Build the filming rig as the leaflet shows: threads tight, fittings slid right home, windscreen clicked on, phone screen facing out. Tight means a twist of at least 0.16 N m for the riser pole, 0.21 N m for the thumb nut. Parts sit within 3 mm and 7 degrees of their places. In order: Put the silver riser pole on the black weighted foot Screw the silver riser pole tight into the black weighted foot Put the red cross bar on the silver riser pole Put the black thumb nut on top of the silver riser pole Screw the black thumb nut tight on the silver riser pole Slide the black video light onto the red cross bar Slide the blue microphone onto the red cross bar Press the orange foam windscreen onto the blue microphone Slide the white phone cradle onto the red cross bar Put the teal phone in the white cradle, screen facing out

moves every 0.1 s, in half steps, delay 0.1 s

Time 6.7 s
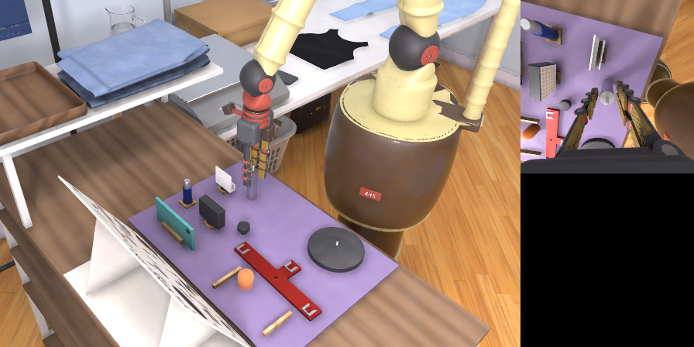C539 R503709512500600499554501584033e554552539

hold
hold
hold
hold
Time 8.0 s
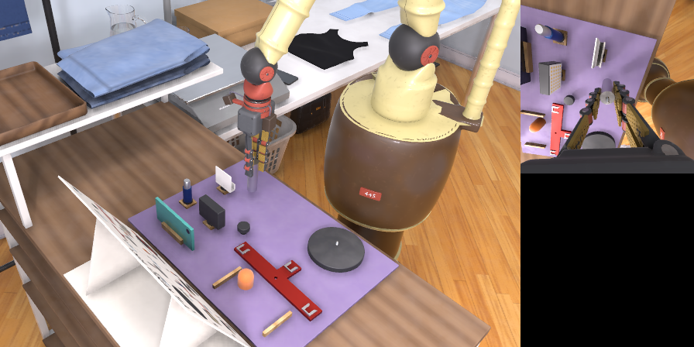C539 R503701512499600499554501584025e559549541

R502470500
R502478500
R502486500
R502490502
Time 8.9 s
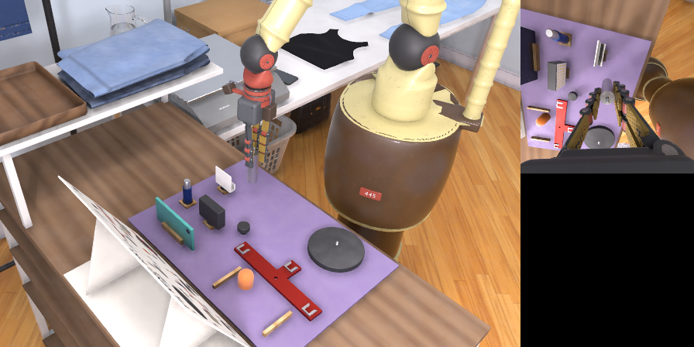C539 R503695512500600499554501584025e563545543

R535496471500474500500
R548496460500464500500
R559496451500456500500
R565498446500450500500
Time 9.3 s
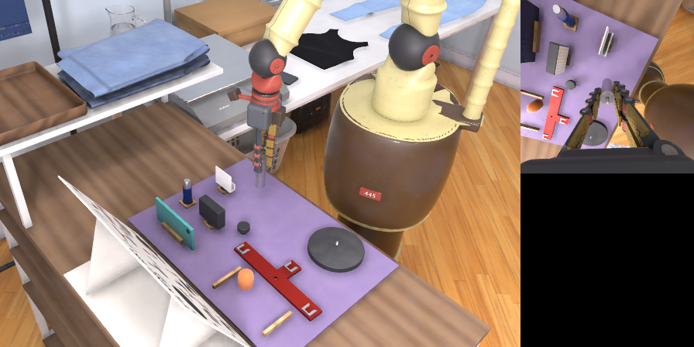C539 R510695505500600500534500594025e568544540

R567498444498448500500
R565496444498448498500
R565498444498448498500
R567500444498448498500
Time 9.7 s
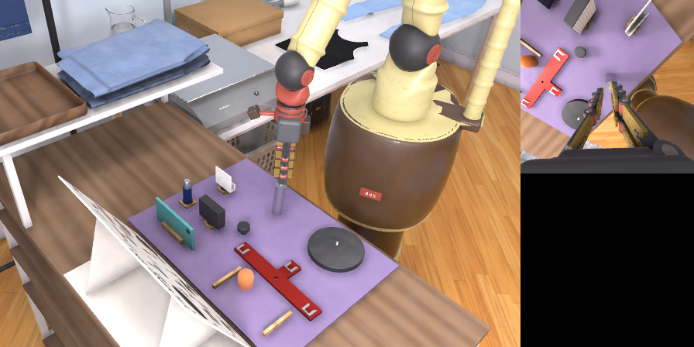C539 R522695495499600501502499600017e572544537

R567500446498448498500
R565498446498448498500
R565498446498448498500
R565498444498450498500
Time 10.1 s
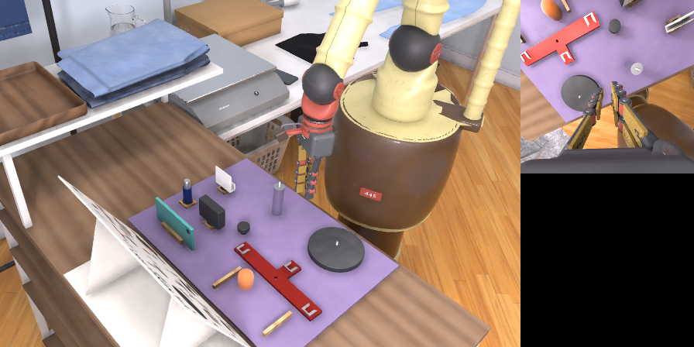C539 R538695481499600501460499592016e579544531

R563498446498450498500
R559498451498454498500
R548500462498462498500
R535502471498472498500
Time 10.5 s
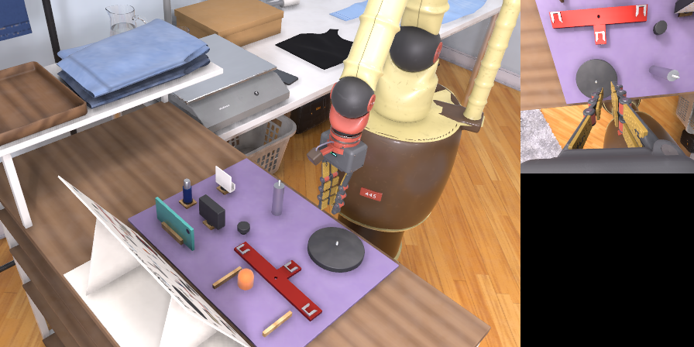C539 R549695471499600500434499575017e583544527

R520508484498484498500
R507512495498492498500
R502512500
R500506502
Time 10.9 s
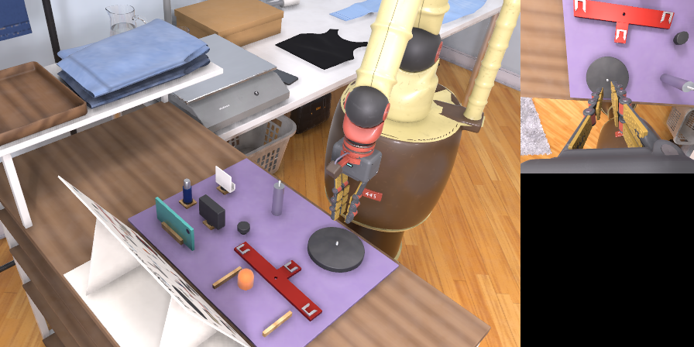C539 R554697466500600500424500565017e584545524

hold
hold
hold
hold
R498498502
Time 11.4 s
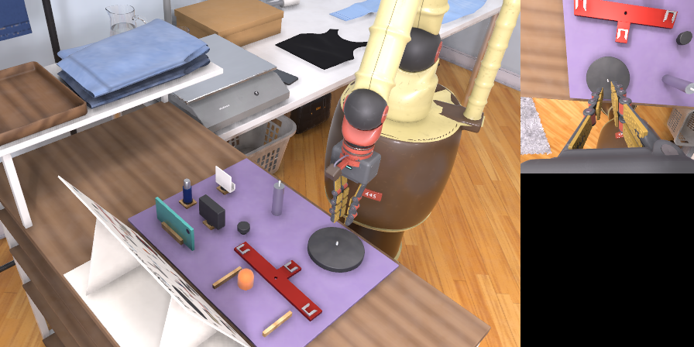C539 R554698466500600500424500565017e583546523

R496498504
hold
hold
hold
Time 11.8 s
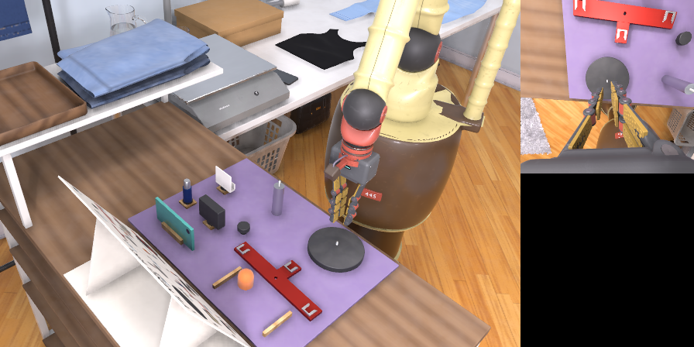C539 R554698466500600500424500565017e583546523

R498486504
R493476509500504500534
R474474526500512500500
R451480548500522500500
R432484562500530500500
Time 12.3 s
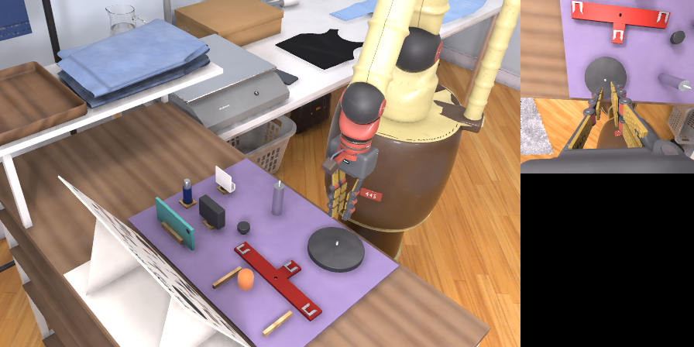C539 R552695468500600500426500568017e583544526

R423488571502534500500
R421490573502534500500
R421488573502534502500
R427488570502534502500
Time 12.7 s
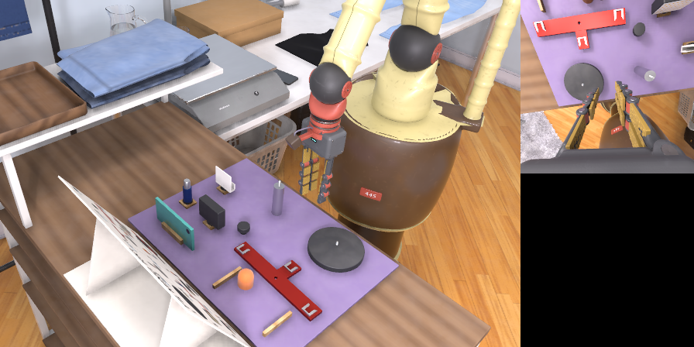C539 R537693482501600499444501583039e579543534

R434488562502532502500
R447490549502524502500
R460494537502518502500
R478502522502510502500
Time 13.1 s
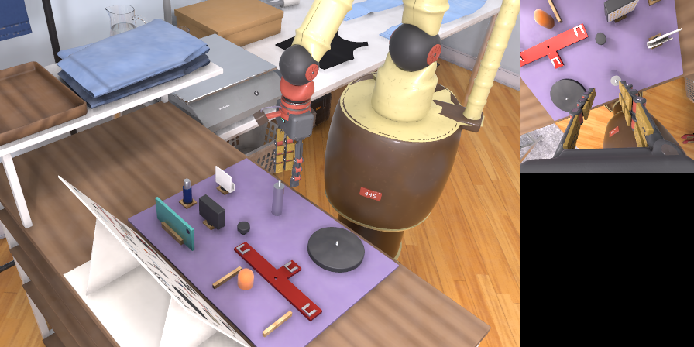C539 R522691496501600499465501593051e574542540

R489510513502506502500
R497510506
R500504502
hold
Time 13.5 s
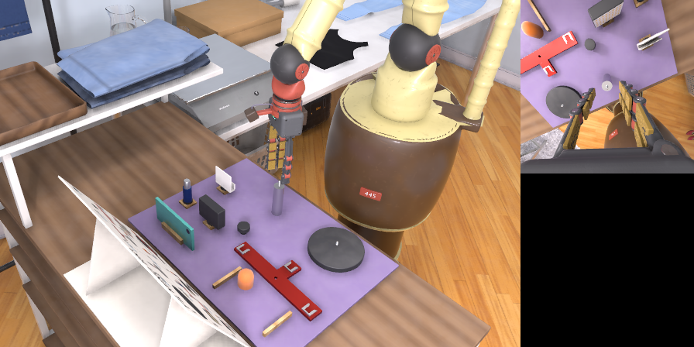C539 R519693498500600500469500595051e572543539

hold
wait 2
R504498500
R506498501
hold
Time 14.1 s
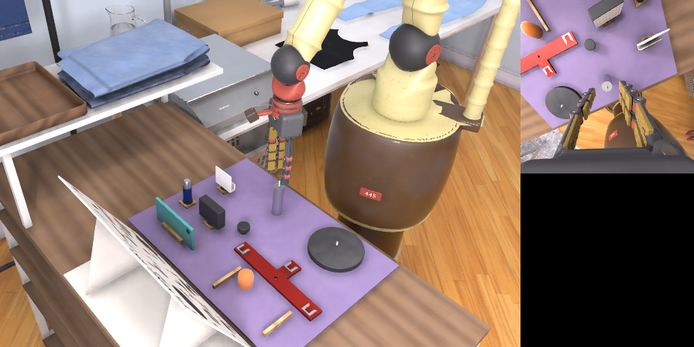C539 R519693498500600500468500595051e572543539

hold
hold
R500508502
R500520502
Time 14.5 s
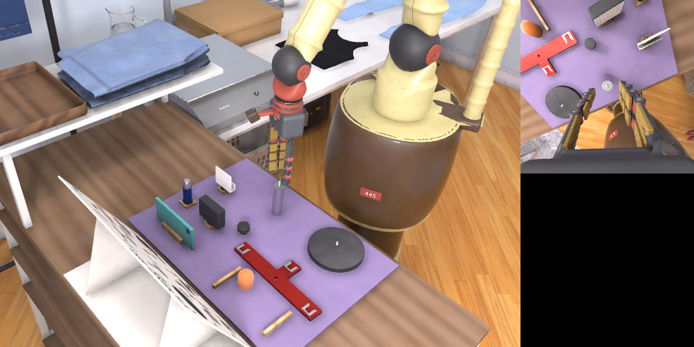C539 R519693498500600500468500595051e572543539

R502538502
R502550500
R500550500
R500540502498500500490
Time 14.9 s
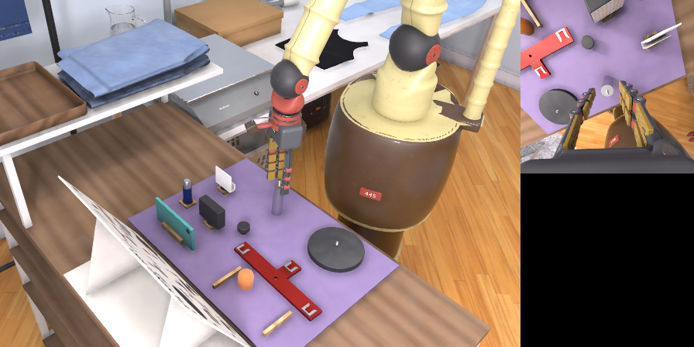C539 R519703498500600500468500595051e567547535

R502528502
R504518502
R502508502500500502500
R502504502
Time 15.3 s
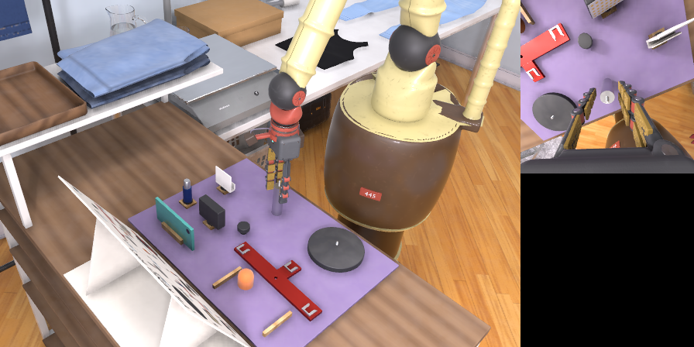C539 R519709498500600500468500595043e563551532

hold
hold
R502496500500500500476
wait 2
R502498502
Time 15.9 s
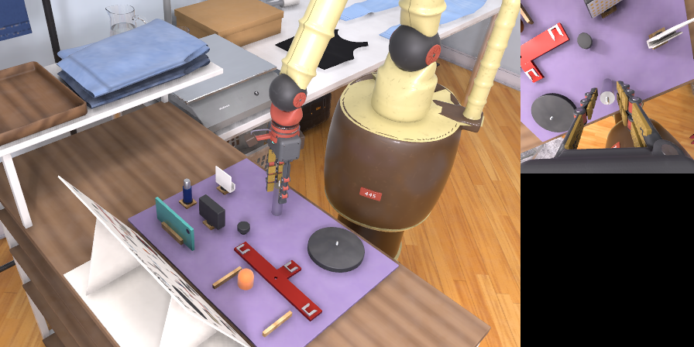C539 R519709498500600500468500595040e563551532

hold
hold
hold
hold
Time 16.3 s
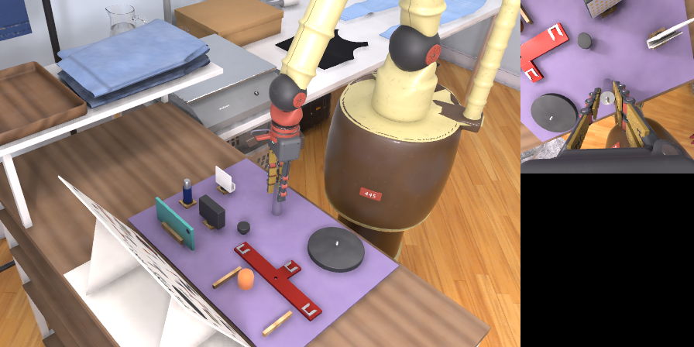C539 R519709498500600500468500595026e563551532

hold
hold
hold
hold
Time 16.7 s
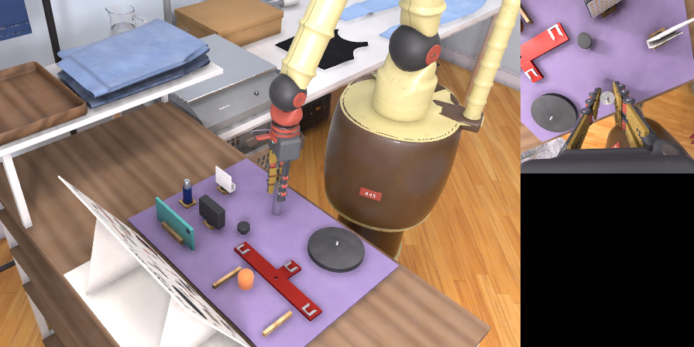C539 R519709498500600500468500595025e563551532

R502488502
R502476502
R502458500
R502446500
R502448500
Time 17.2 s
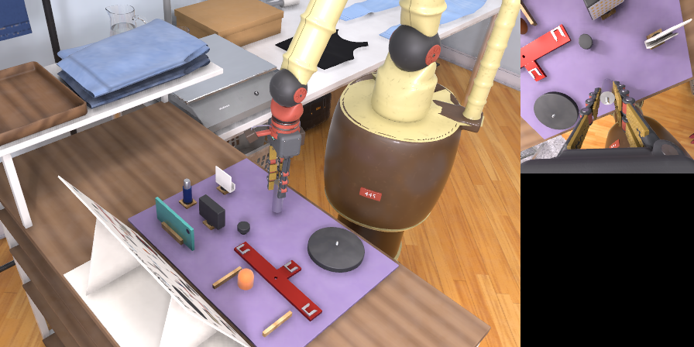C539 R519704498500600500468500595025e567547535

R502458500
R502470502
R500478500
R500486502
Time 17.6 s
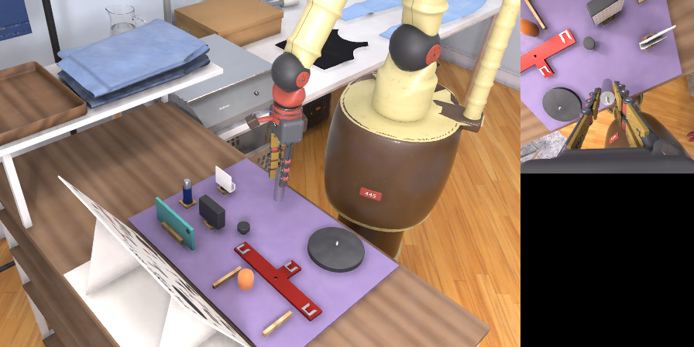C539 R519696498500600500468500595025e571544538

R502492502
R502494502
hold
hold
